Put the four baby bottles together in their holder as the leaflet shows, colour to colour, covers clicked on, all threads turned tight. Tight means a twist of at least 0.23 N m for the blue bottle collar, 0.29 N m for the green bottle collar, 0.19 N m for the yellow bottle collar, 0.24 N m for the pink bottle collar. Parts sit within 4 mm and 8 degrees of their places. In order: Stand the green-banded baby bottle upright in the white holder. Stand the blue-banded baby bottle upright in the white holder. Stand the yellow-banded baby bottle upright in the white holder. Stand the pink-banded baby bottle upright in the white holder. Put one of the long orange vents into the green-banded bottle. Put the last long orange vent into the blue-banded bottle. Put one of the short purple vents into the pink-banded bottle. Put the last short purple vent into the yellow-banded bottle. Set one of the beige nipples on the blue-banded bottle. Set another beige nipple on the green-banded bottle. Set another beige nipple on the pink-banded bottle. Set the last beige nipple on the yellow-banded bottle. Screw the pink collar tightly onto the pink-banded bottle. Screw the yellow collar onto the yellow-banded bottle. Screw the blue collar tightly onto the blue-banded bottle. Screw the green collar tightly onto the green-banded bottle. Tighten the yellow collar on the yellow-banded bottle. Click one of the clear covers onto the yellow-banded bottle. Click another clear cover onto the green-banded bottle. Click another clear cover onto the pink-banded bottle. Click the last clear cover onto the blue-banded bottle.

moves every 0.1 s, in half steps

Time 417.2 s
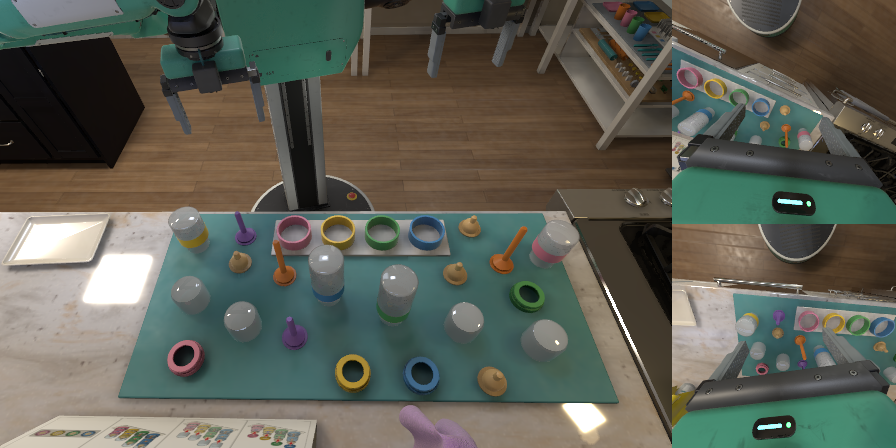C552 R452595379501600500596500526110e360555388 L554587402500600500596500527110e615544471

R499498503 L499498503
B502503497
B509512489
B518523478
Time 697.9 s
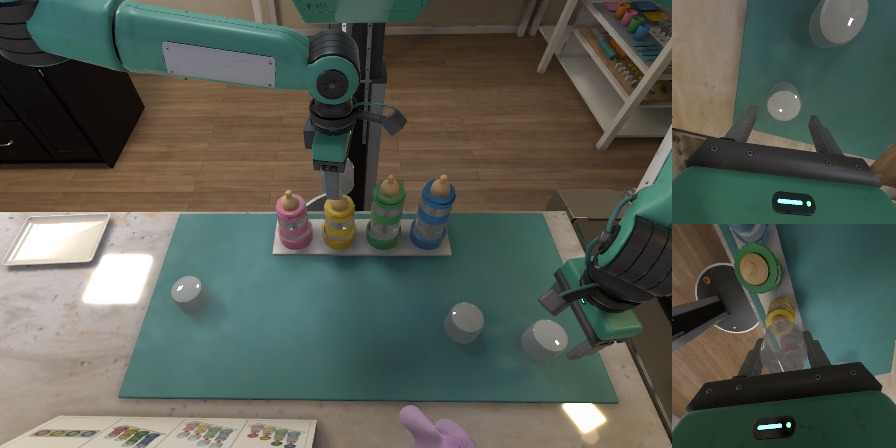C552 R498618366501600499486500401055e406546370 L589645310500600499487501599076e632552384

R502520506500498500500
R499506503
hold
hold
hold
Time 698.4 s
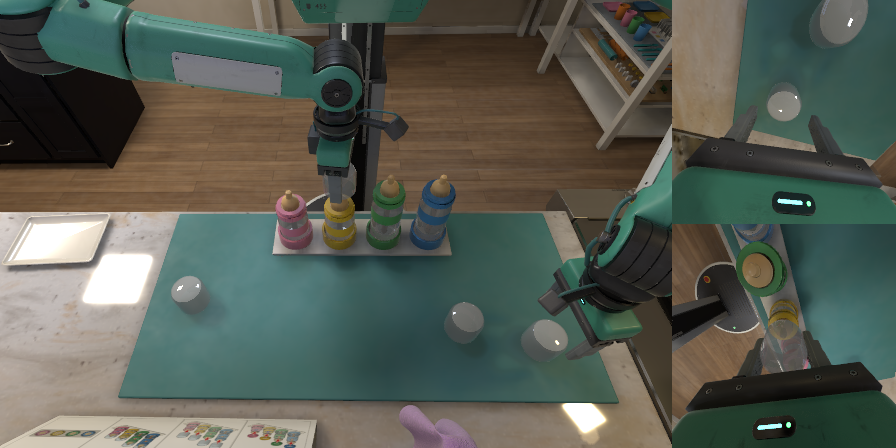C552 R499621366501600500487500401055e407548370 L589645310500600499487501599076e632552384

hold
R497500502
R494500502
hold
hold
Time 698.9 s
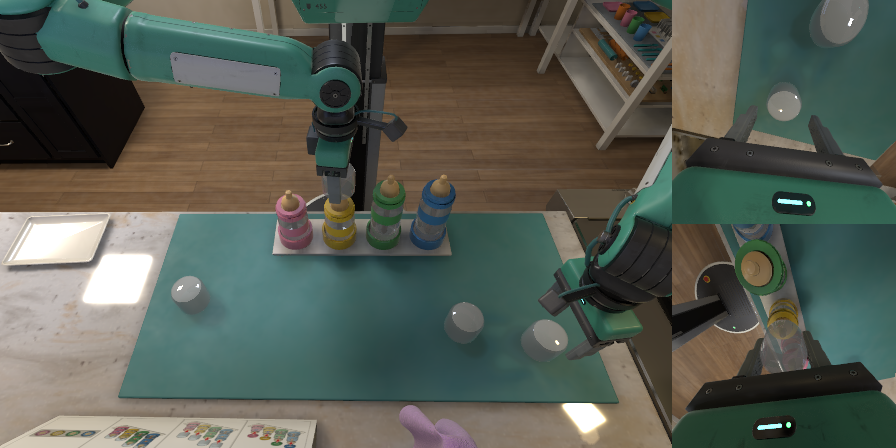C552 R498621366501600500487500401055e407548370 L589645310500600499487501599076e632552384

R499498503
hold
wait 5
R501508504497500502500
R502518506491500504500
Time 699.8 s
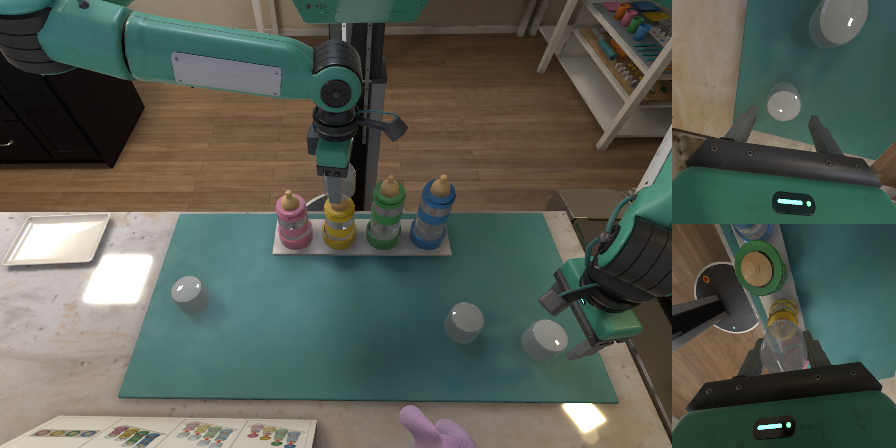C552 R499622366500600499487499401055e408548370 L589645310500600499487501599076e632552384

R502526506487500506500
R502530506487502509500
R502526506488502508500e525506490
R502522506491500504500e517504493
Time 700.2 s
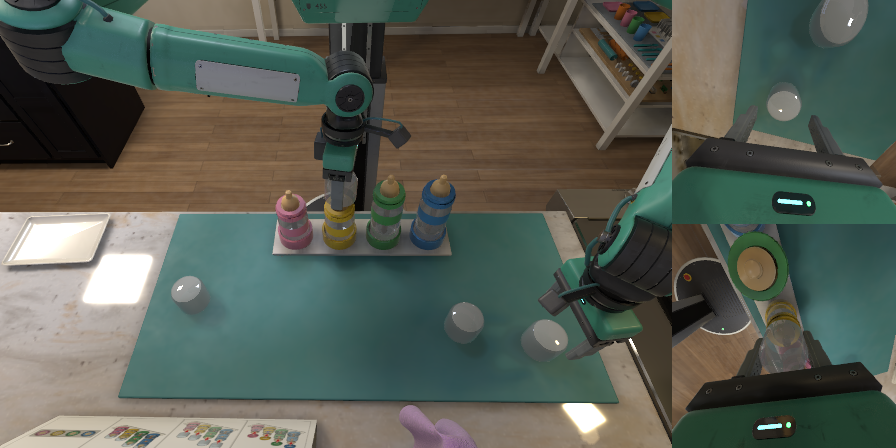C552 R499628367495599490486489402056e412550368 L589645310500600499487501599076e632552384

R501518504494504502500
R498518504497508499500
R496512501499516498500
R495506496498524497500
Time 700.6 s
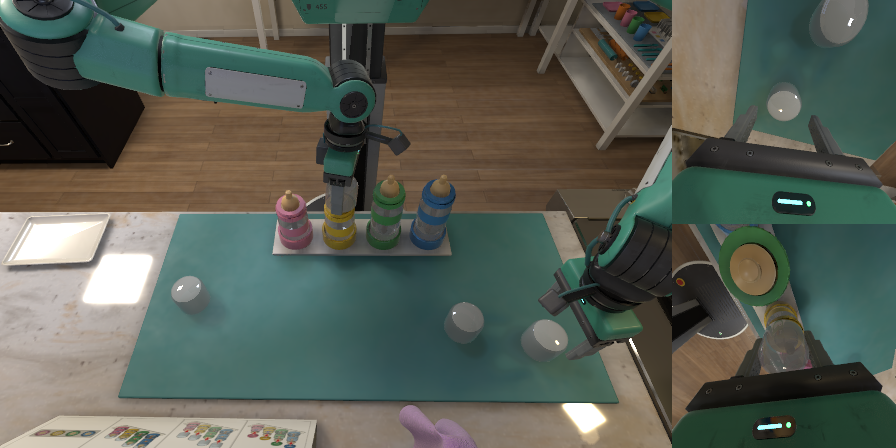C552 R499632367494599487480486403058e414552368 L589645310500600499487501599076e633553384

R496502493498532497500
R495502496499534496490
R496502501501536494500
R495502503504536492500
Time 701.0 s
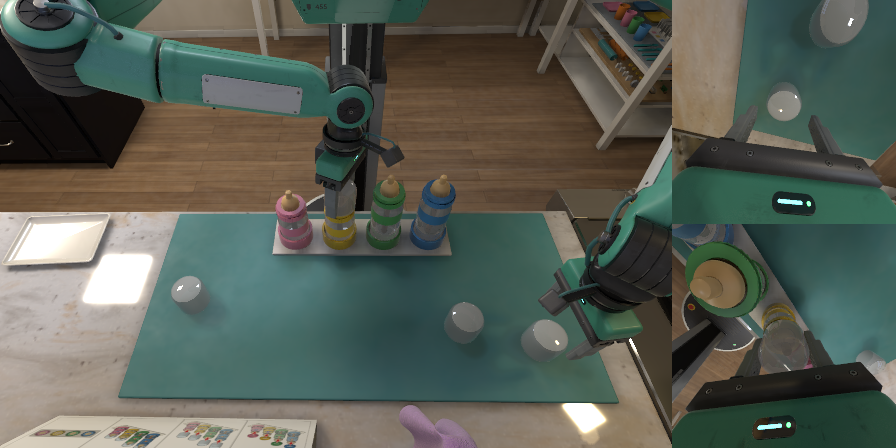C552 R499633366494599489456487411059e412556369 L589645310500600499487501599076e633553384

R495502503507534493500
R498502504509532492500
R499504506512530492500
R499504503512526492500
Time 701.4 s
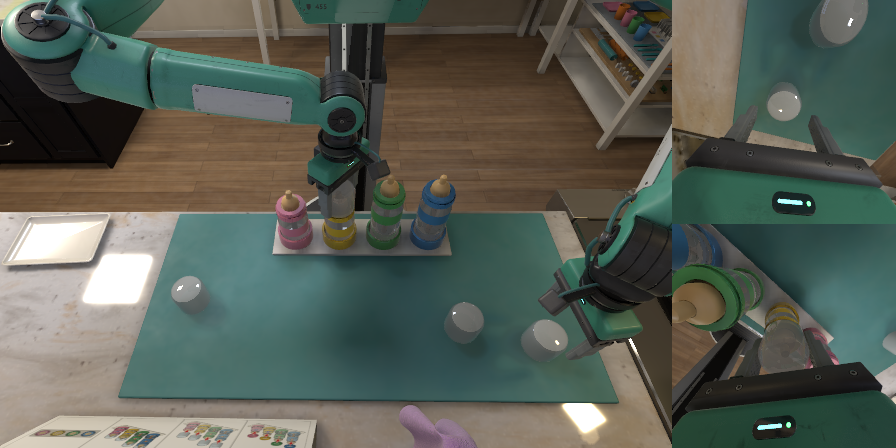C552 R499633366498600497435497424059e409559371 L589645310500600499487501599076e633553384

R498510504507516496500
R499516506
R498524504
R498530504
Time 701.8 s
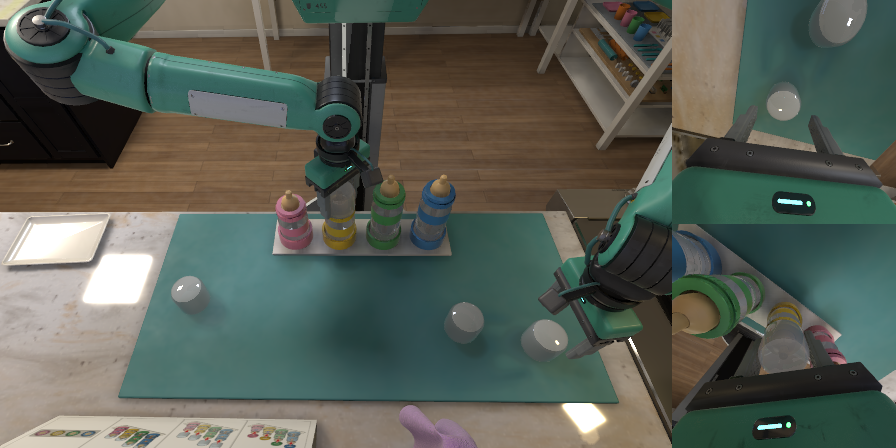C552 R499634366500600500429500429059e408561372 L589645311500600499487501599076e632552384

R496530505
R495528503
R495514503e502500499
R496500505
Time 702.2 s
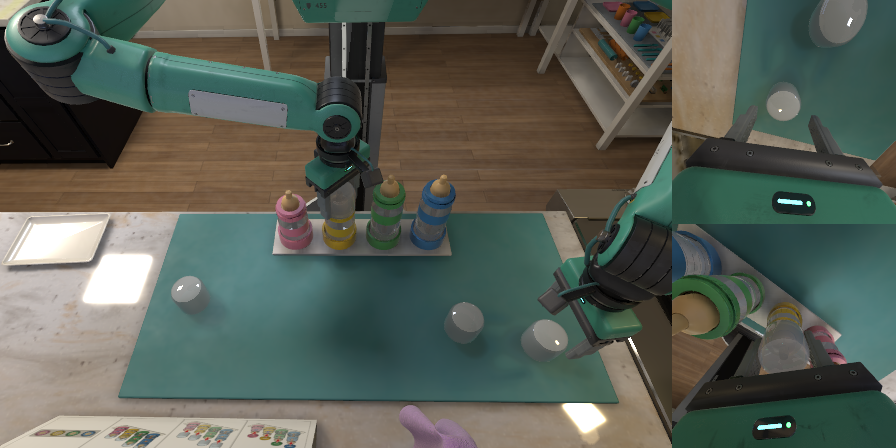C552 R499634366500600500429500429059e408561372 L589645311500600499487501599076e632553383

R496484505
R496472505
R498476504
R499490506500500500500
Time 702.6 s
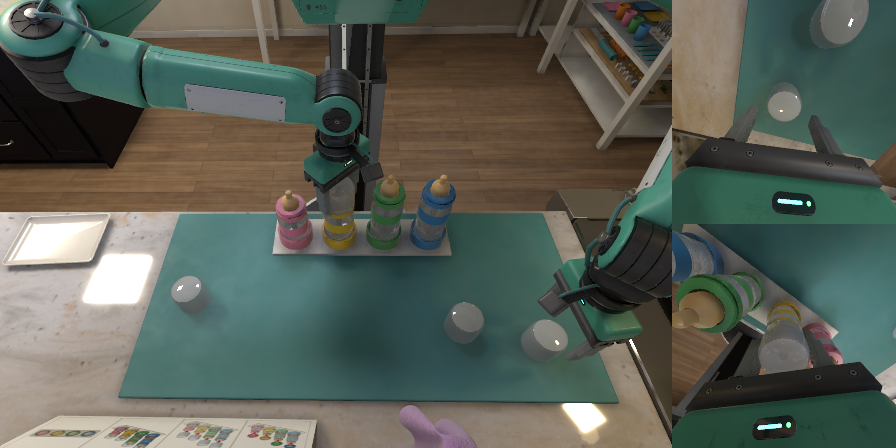C552 R499631367500600500429500429059e407558372 L589645310500600499487501599076e633553384

R499496503
hold
hold
hold
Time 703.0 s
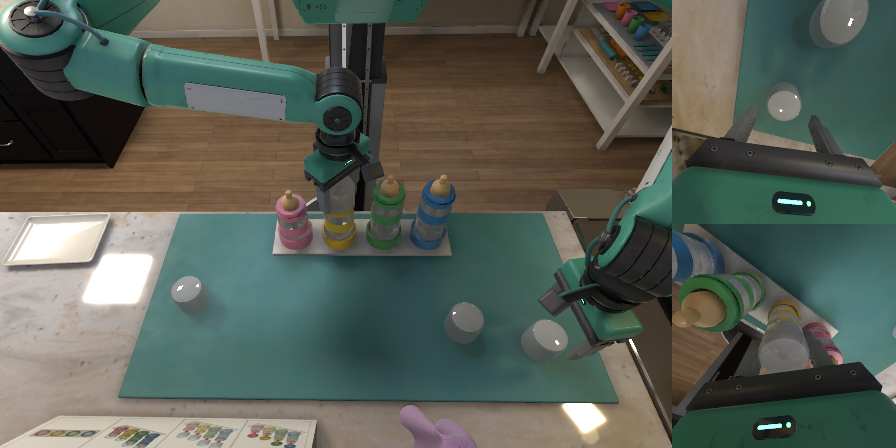C552 R499631366500600501429500429059e407558372 L589645310500600499487501599076e633552384

hold
R499508503 L496514501
R499516503 L492530498
R497518502 L491546501
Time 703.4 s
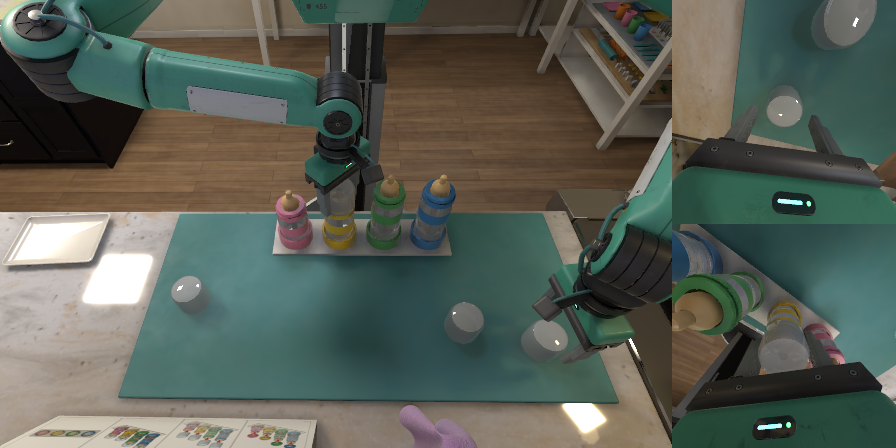C552 R499633367500600500429500429059e408559372 L588650310500600500487500599076e631554383

R497516502 L494552502
R499510503 L497548502
R499502503500500500515 L498540501
L498528501
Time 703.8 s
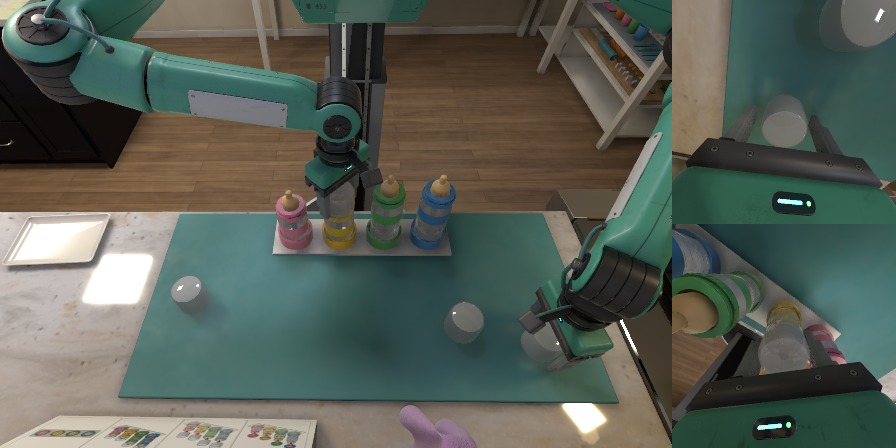C552 R499634367500600500429500429059e408560372 L587660310501600500487500599076e627560382

L499518503
hold
hold
L499498503500500500476
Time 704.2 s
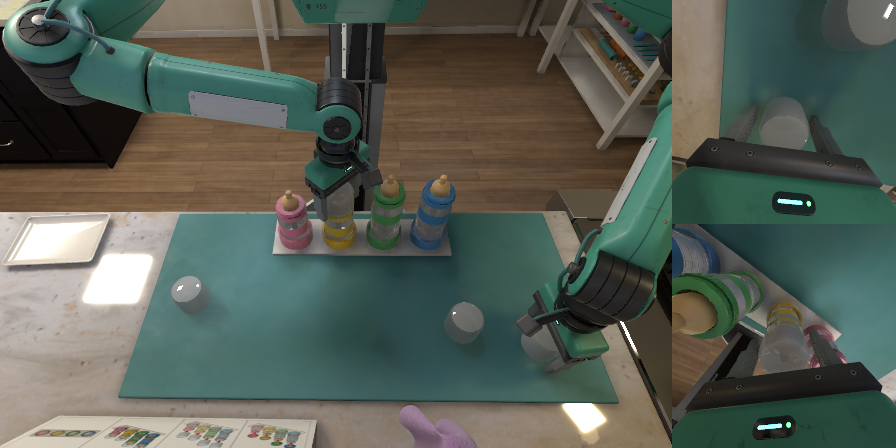C552 R499635367500600501429500429074e408561372 L588662310501600500487501599076e627562382

R499500503
hold
hold
hold
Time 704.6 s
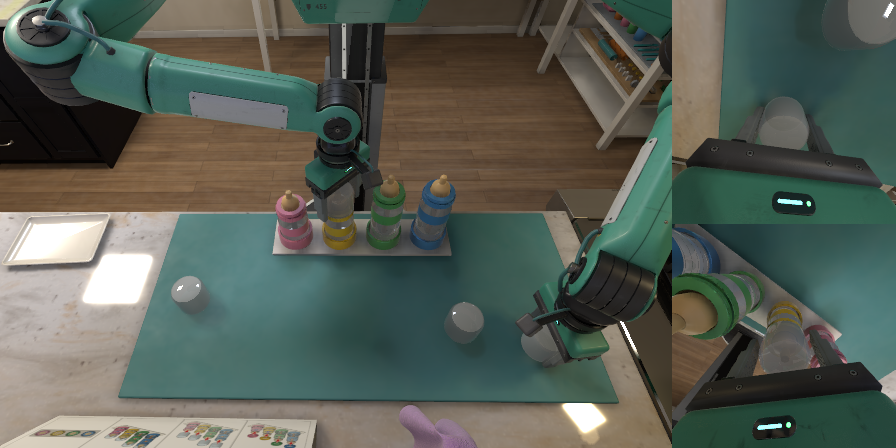C552 R499635367500600501429500429074e408561372 L588662310500600500487500599057e627562382

hold
R498496501
R498480501
R498458501 L497498502500500500495
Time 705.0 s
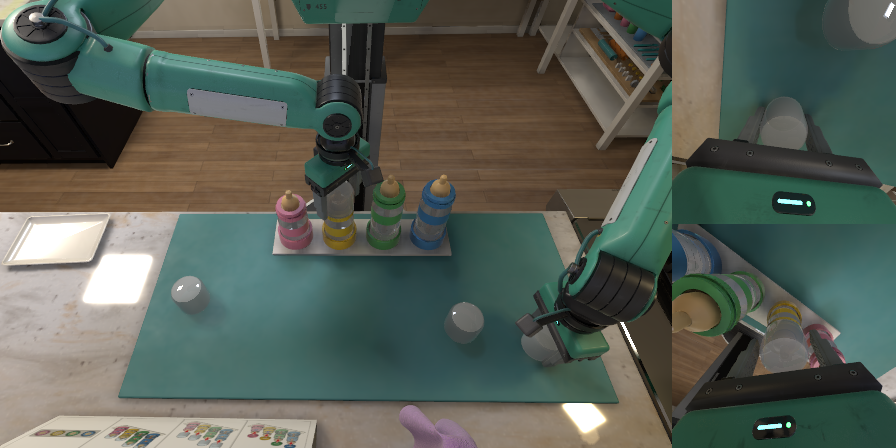C552 R499632366500600501429500429074e408560372 L588662310500600500487500599055e627562382

R498432501
R493416500 L499494503
R477418491 L498478504e501486497
R459436482500498500500 L492458510e505476497
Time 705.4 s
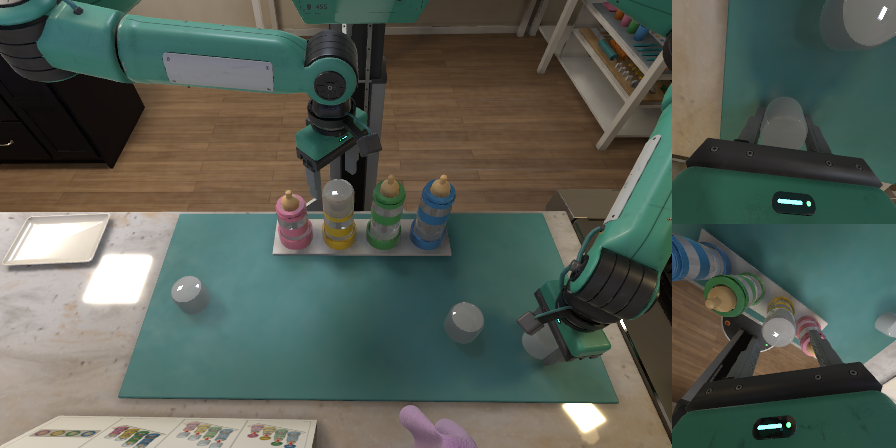C552 R497617365500600500429500429074e404551372 L587661310500600500487500599054e627561381

R438468472500496500500 L475440524e513468501
R421500464500496500504 L456434542
R412522463500496500500 L441438556
R411532461500496500500 L436442562
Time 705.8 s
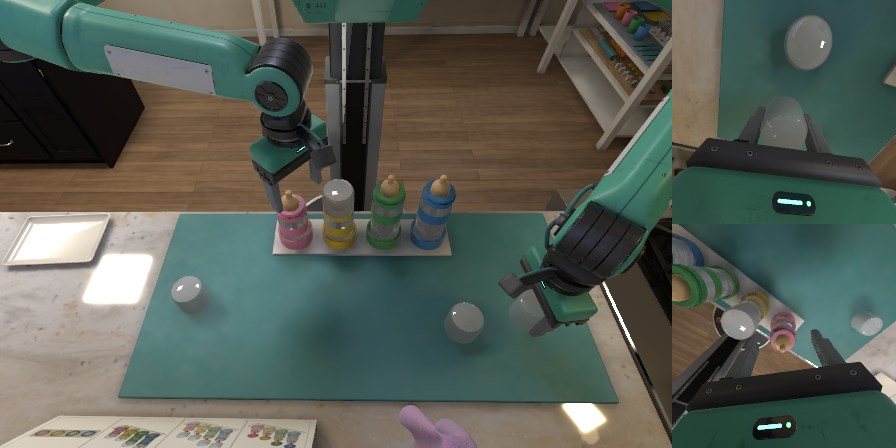C552 R479616356500600500432500427078e391549378 L577646319500600499487501599054e632553383

R413536460500496500500e449504539 L435444565
R416536460500496500500e457504536 L435446565
R416536460498496501500e460508537 L434446563
R414536461497496499500e465506533 L433446565502500499500
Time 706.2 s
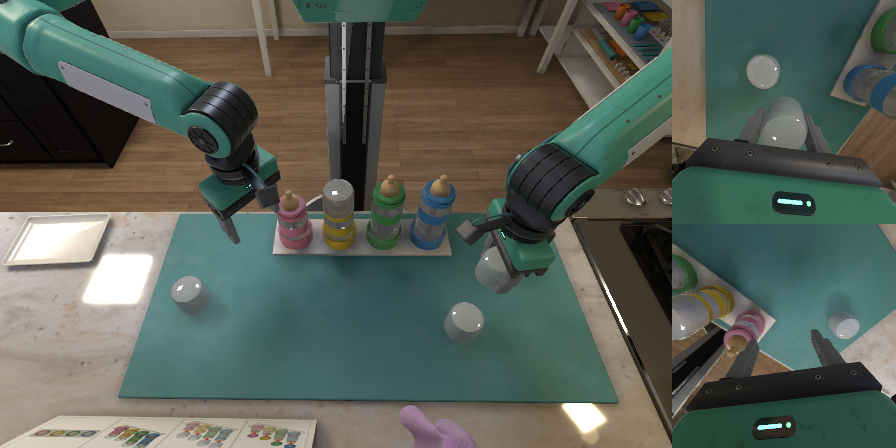C552 R461625346500600500434500425078e380550387 L562634332500600499487501599054e633547383

R414536461499496498500 L433444565e483476485
R414536459500496500500 L434444566
R417534459498496501500 L434444563500500500500
R417538462498496501500 L435446565
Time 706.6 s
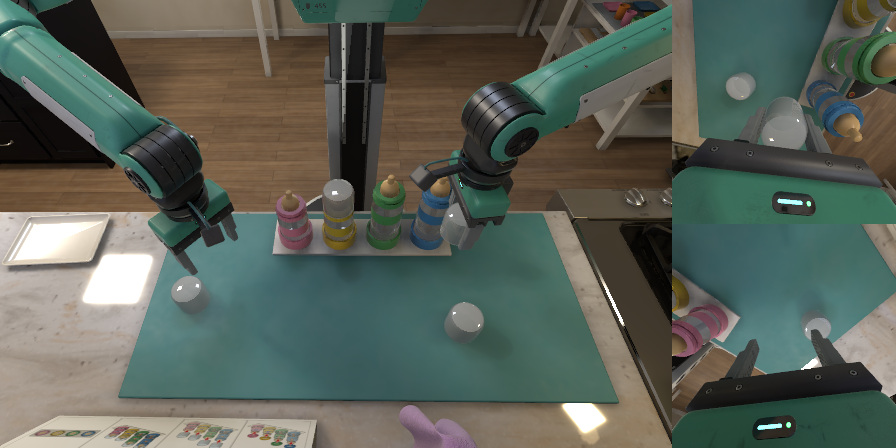C552 R442633337501600500437500423078e374551393 L547623345501600499487501599054e629542380

R422538463497496499500 L437446564
R430540468500496500500 L434446563
R452540479 L433446565
R476534490 L437452564e452474475
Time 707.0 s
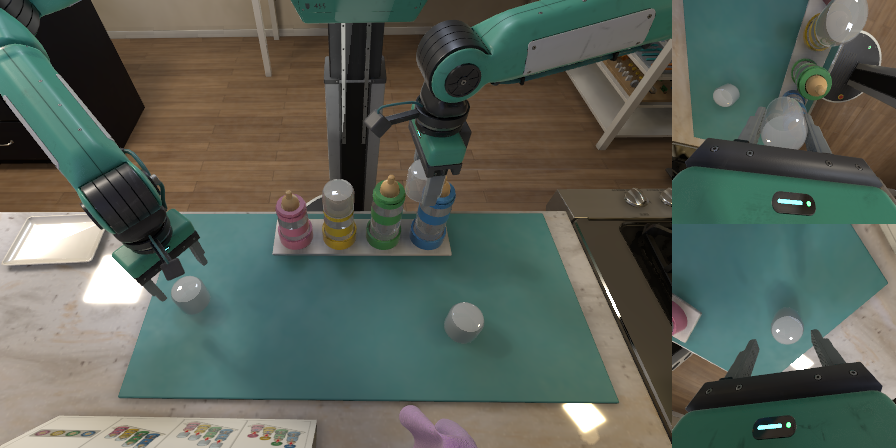C552 R430642330501600500438501421078e372554396 L532611358500600499487501599054e622537375

R492520498 L441470559
L451492550
L470514535
L486528519
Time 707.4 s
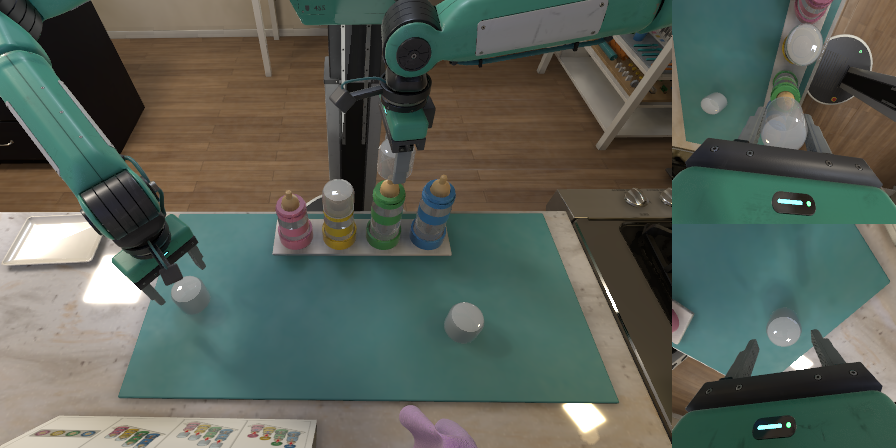C552 R429644329501600500438501421078e372555397 L523610366501600499487501599054e613536370

L497520507500500500500
hold
hold
L502498503
hold
